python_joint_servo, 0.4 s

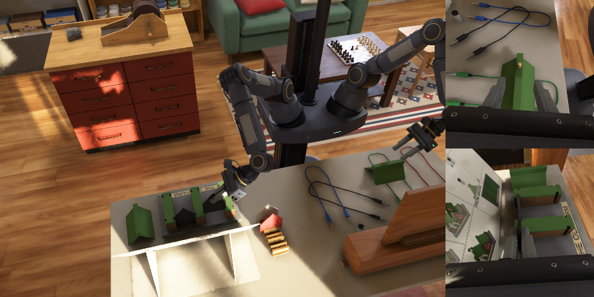R joints 42 39 30 87 82 -75 117, 489 -577 137, 0 -79 -62, -100 0 0, 5. L joints 15 29 -4 103 31 61 53, 436 185 115, -1 -72 -69, -100 1 0, 46. Torso joints 484. Base. Camera 1259 -672 1148, -70 13 -70, 22 98 -4
right.servo_j([0.729, 0.677, 0.516, 1.515, 1.423, -1.305, 2.049])
right.gripper.move(0.005)
left.servo_j([0.270, 0.513, -0.065, 1.804, 0.535, 1.057, 0.917])
left.gripper.move(0.046)
torso.move(0.484)
base.move(0.000, 0.000, 0.000)

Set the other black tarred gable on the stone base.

right.servo_j([0.730, 0.695, 0.507, 1.520, 1.408, -1.298, 2.071])
right.gripper.move(0.000)
